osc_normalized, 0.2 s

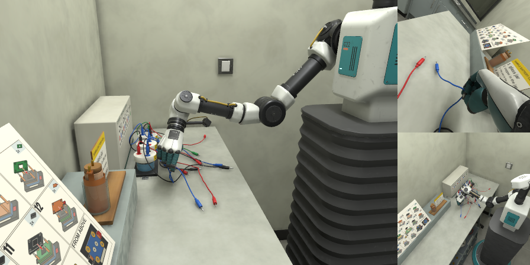R 587 -77 78, 18 12 -98, 18 97 15, 0, tips 19 59 93, 20 50 108, 6 45 63, -10 43 55, -22 41 51. Base. Camera 602 787 512, -11 -94 -33, -99 12 0

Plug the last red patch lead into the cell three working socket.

[0.032, -0.075, -0.074, 0.000, 0.000, 0.000, 1.00, 0.000, 0.000, 0.000, 0.000, 0.000, 0.000, 0.000, 0.000, 0.000, 0.000, 0.000, 0.000, 0.000, 0.000, 0.000, 0.000, 0.000, 0.000]
